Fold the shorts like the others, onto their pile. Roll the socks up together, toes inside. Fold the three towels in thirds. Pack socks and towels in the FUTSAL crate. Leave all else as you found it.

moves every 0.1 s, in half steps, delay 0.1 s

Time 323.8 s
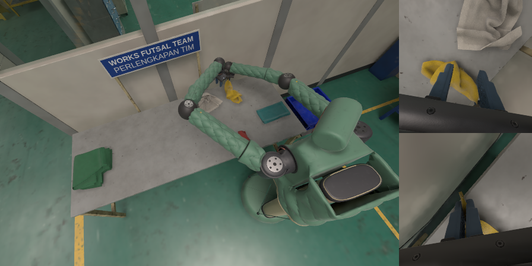C562 R545824570509596526595500469004e641746479 L518777512500600500437500578038e468702396

R505462496e458482480 L503464498e508480517
R503462495e458482480 L503464498e508480517
R503464495e455482479 L503464498e511480517
R503466498e454482478 L503466498e509484518
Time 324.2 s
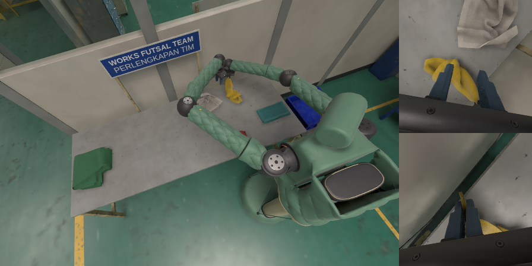C562 R545817570509596526595500469004e641739479 L518770512500600500437500578038e468695396

R503464498e454482478 L503466498e509482518
R503464498e454482478 L502466499e509482518
R505464496e457480478 L503464500e511480517
R505464496e457480478 L503464498e509480518
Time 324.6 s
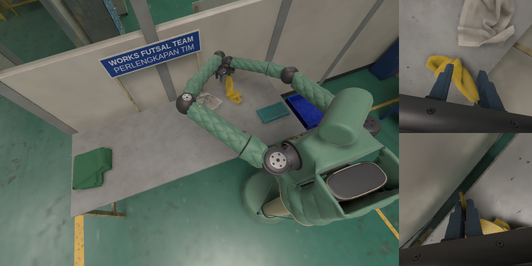C562 R546810570509596526595500469004e642732479 L517764512500600500437500578038e468688396

R503462498e454480478 L503462498e509478518
R503462498e454482478 L503464498e509480518
R503464498e454484478 L504466499e509482518
R505468496e454486478 L504468499e511486520
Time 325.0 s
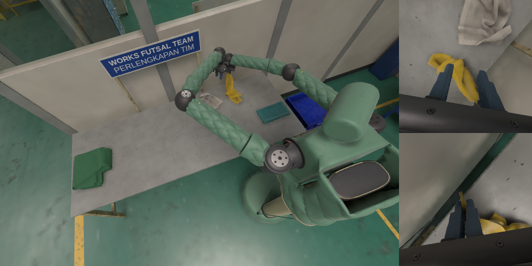C562 R545803570509596526595500469004e642726479 L518757512500600500437500578038e468681396

R505466496e454482478 L502466499e509484518
R503462498e453478476 L502462499e508478517
R503462498e452478475 L503464498e509478518
R503470495e449482474 L503472498e511480520
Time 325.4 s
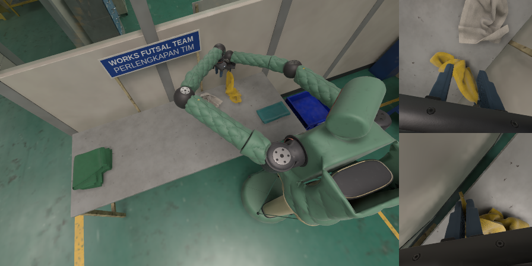C562 R545796570509596526595500469004e642719479 L517750512500600500437500578038e468674396

L503486498
R503494498
hold
hold
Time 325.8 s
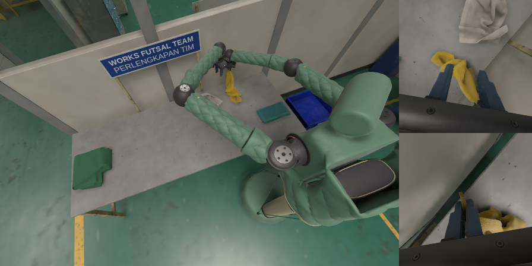C562 R545795570509596526595500469004e641717478 L517749512500600500437500578038e468672396

hold
hold
hold
R503494495
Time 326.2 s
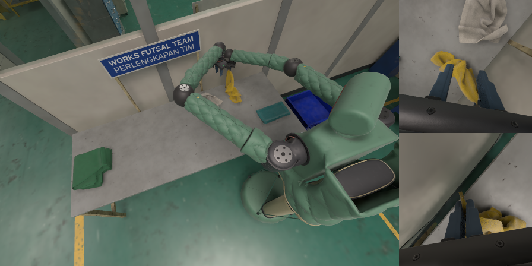C562 R546795570509596526595500469004e641716479 L518749512500600500437500578038e468672396

R505488493500502503500 L503498498503500498512
R508476491500506503500 L503500495507500492500
R516460488499510506500 L504506489512498486500
R519444479499512508500 L503510485518498478500
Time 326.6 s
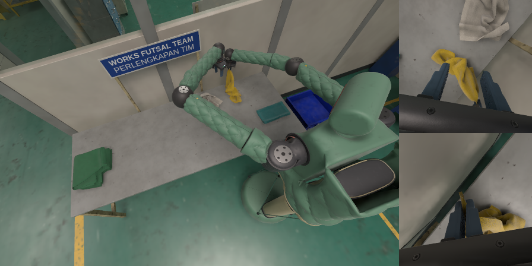C562 R546791568508596526594502465004e646715481 L518750511505600504436500577050e465674392

R525434477499514508500 L503514482521498475500
R524432476499514508500 L503510482523498474500
R525432477499516508500e519480508 L506514485523498474500e472548458
R525432477499516508500e519478508 L507514487523498474500
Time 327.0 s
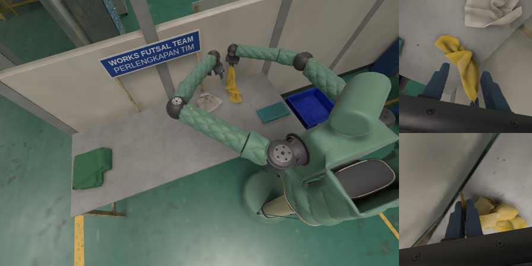C562 R551778564504597525589508456004e659709485 L518753508524595520435500576050e456683380

R527432476496516508500e522478505 L512514486521498475500
R528432475496516508500 L512516486521498475500
R528428475497516510500 L513516487520498477500
R529428472497518510500 L513518484518498478500
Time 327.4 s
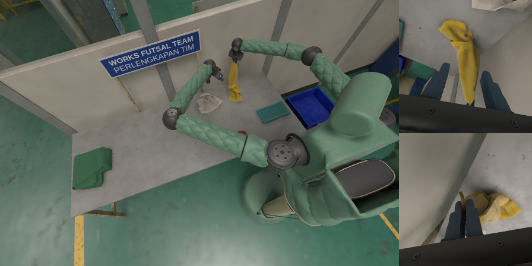C562 R556764559501597524583512446004e670703488 L520757505539585535434500575050e450692369

R530430473496518508500 L513518484519498479500
R532428472496518508500 L513518484519498479500
R532428472497518510500e525482503 L512520483519500479500
R532430472497518510500e527480502 L513520484519500479500
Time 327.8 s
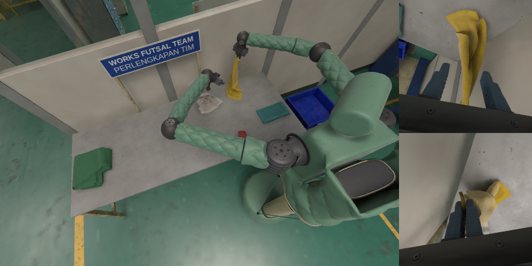C562 R562749553498597522575516436004e681698489 L522762502551573546433500574050e447701360

R534428473496518508500e524478501 L513522484519498479500
R532428472496518508500 L513520484517498479500
R532428472495518509500 L510520484518498478500e501558479
R530428471496518511500 L512520486519498479500e504562479
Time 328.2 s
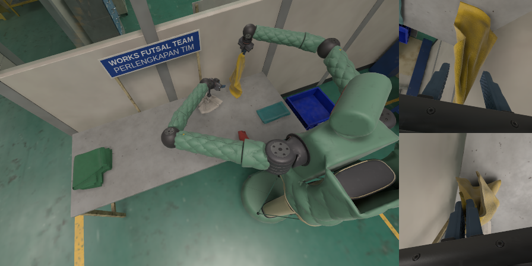C562 R568735548494598520565519426004e690692490 L524767499560557555432500574050e445710352

R532428472494518512500 L514520486521498478500
R530430473494520512500 L517520486523498477500
R530432473493520513500 L518520488523498477500
R527436476494518512500 L521516491522498480500e522592485
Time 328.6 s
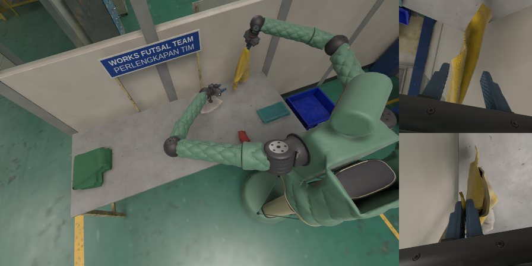C562 R574720542488598518552522417004e699689489 L526772497567538564431500573050e447726344

R527438479494518512500 L522518493519498479500
R527440479494518512500 L522518493519498479500
R527440479494516512500 L521518491518498481500
R524444478495516509500e513486497 L521514491517498483500
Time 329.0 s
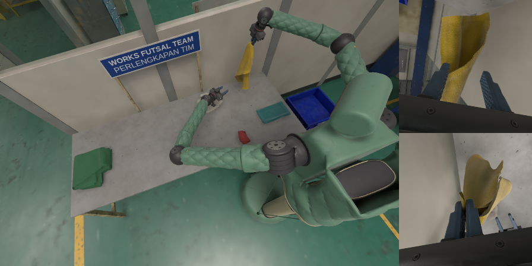C562 R579708538482597516539522411004e706687488 L530776495570519568430500572050e452745338

R519454482496512508500 L518510493514498486500
R512472490497508505500 L512506496510498490500
R506488495 L504502499
hold
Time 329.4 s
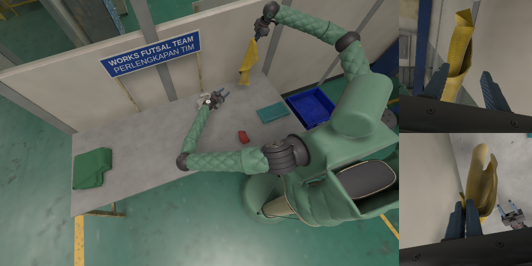C562 R581702535479597515533522408004e709684488 L532778495571509570429500571050e457757335

hold
hold
hold
L503494498
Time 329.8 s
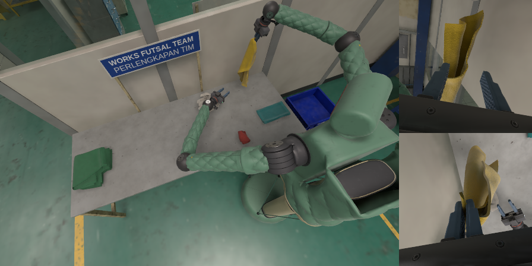C562 R581702536479597515533522408004e709684488 L532778495571509570429500571050e457757335

R505496496 L505494496
R505496496
L504496499
hold
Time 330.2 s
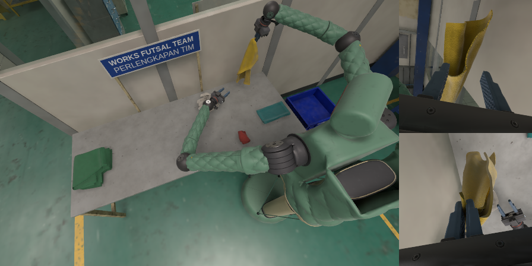C562 R582702535479597515533522408004e709684488 L532778495571509570429500571050e457757335

hold
hold
hold
hold
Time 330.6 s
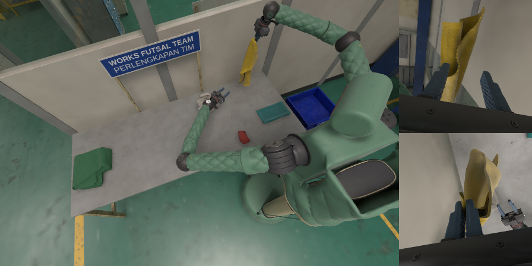C562 R582702535479597515533522408004e709684488 L533778495571509570429500571050e457757335

hold
hold
hold
hold
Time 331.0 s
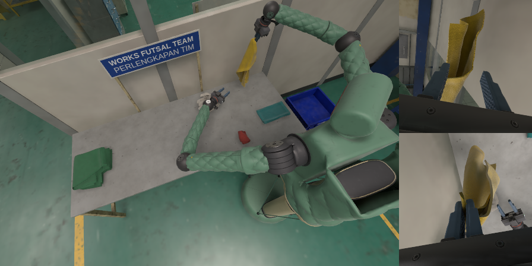C562 R582702535479597515533522408004e709684488 L533778495571509570429500571050e457757335

hold
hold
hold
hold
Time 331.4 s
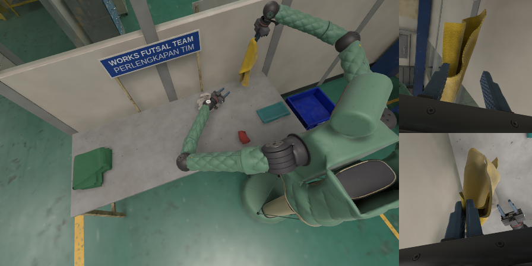C562 R582702535479597515533522408004e709684488 L533778495571509570429500571050e457757335

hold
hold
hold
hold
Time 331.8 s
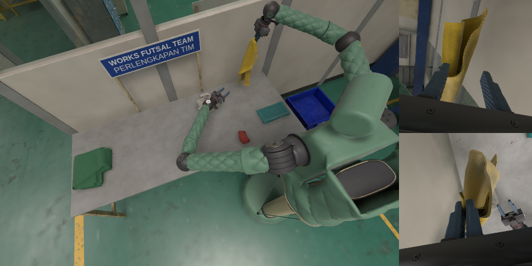C562 R582702535479597515533522408004e709684488 L533778495571509570429500571050e457757335

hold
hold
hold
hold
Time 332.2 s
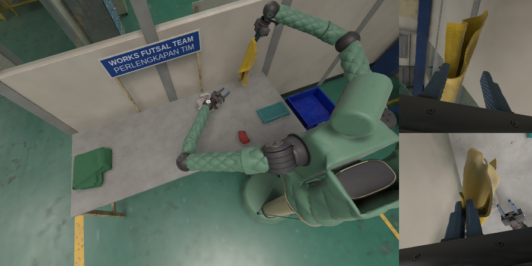C562 R582702535479597515533522408004e709684488 L533778495571509570429500571050e457757335

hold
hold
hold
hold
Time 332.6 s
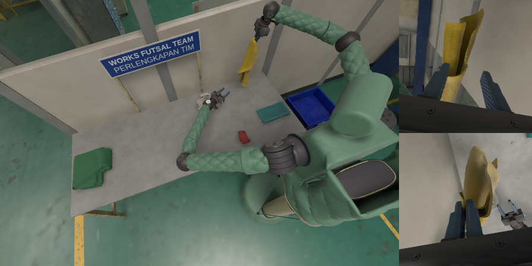C562 R582702535479597515533522408004e709684488 L533778495571509570429500571050e457757335

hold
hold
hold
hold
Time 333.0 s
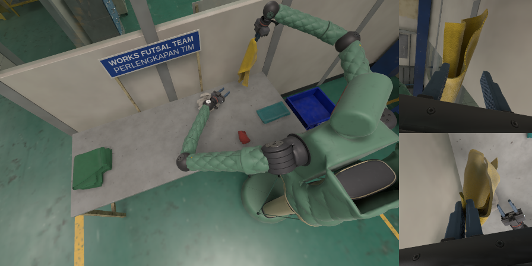C562 R582702535479597515533522408004e709684488 L533778495571509570429500571050e457757335

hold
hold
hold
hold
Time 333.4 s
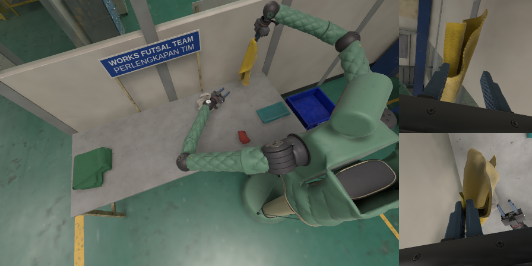C562 R582702535479597515533522408004e709684488 L533778495571509570429500571050e457757335

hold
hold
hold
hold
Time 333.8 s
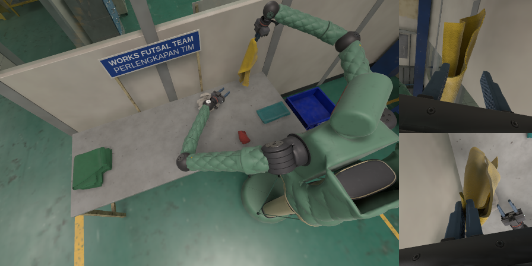C562 R582702535479597515533522408004e709684488 L533778495571509570429500571050e457757335

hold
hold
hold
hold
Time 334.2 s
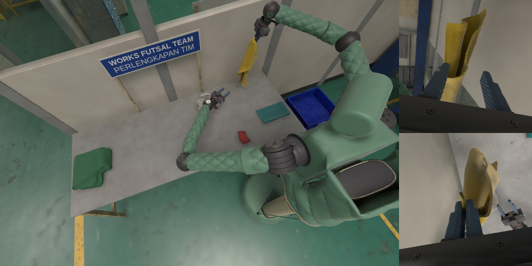C562 R582702535479597515533522408004e709684488 L533778495571509570429500571050e457757335

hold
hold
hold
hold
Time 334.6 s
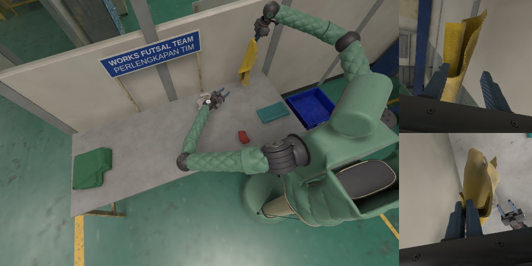C562 R582702535479597515533522408004e709684488 L533778495571509570429500571050e457757335

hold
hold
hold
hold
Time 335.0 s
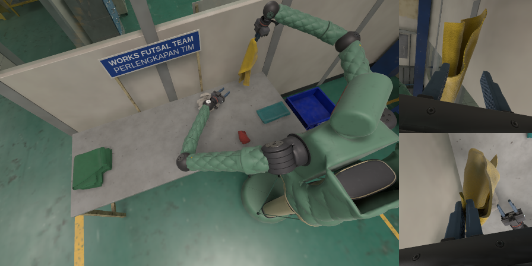C562 R582702535479597515533522408004e709684488 L533778495571509570429500571050e457757335

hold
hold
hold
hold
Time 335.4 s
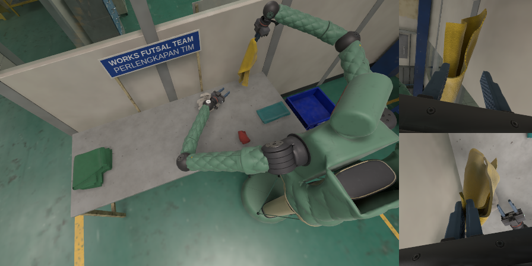C562 R582702535479597515533522408004e709684488 L533778495571509570429500571050e457757335

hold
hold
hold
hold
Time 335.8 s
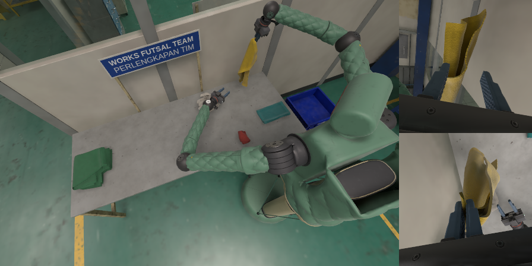C562 R582702535479597515533522408004e709684488 L533778495571509570429500571050e457757335

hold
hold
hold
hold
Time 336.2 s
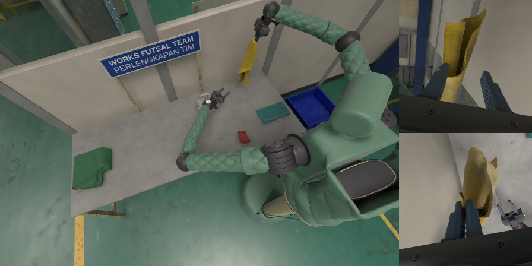C562 R582702535479597515533522408004e709684488 L533778495571509570429500571050e457757335

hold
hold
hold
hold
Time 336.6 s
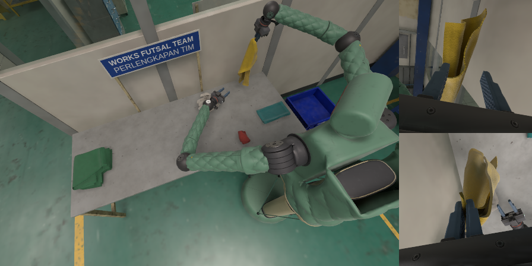C562 R582702535479597515533522408004e709684488 L533778495571509570429500571050e457757335

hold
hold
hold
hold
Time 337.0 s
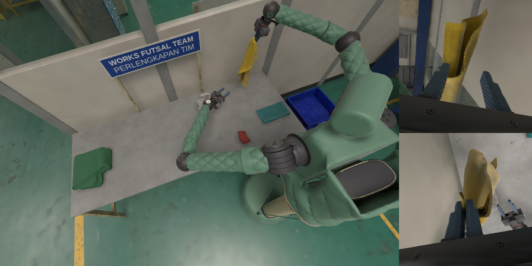C562 R582702535479597515533522408004e709684488 L533778495571509570429500571050e457757335

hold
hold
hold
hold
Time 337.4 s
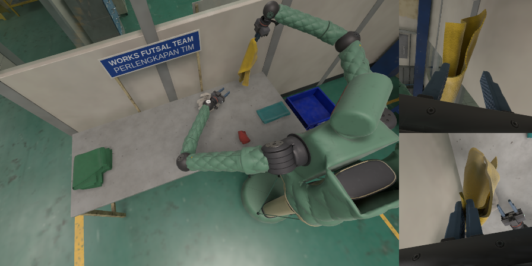C562 R582702535479597515533522408004e709684488 L533778495571509570429500571050e457757335

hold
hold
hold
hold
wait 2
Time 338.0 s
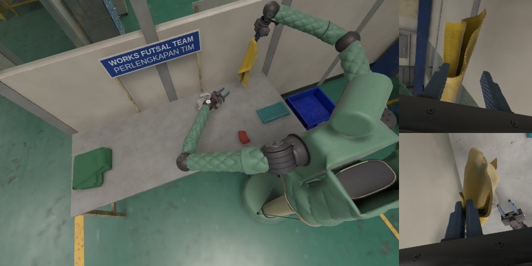C562 R582702535479597515533522408004e709684488 L533778495571509570429500571050e457757335

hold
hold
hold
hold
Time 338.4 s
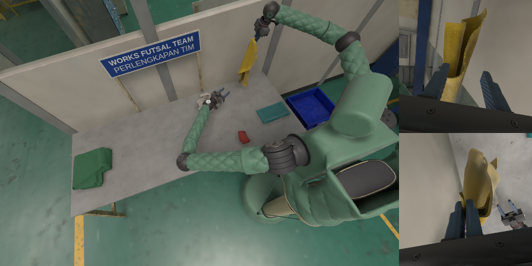C562 R582702535479597515533522408004e709684488 L533778495571509570429500571050e457757335

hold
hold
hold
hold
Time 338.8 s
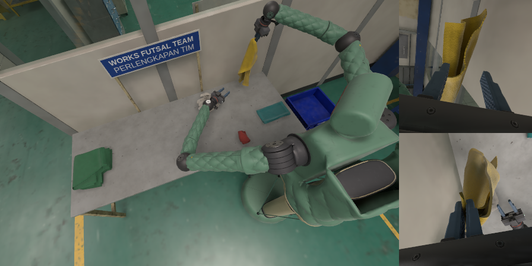C562 R582702535479597515533522408004e709684488 L533778495571509570429500571050e457757335

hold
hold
R505496496501506502500 L506496495501498502494e512516508
R505496496498512501500 L511496494501496502500e512520503
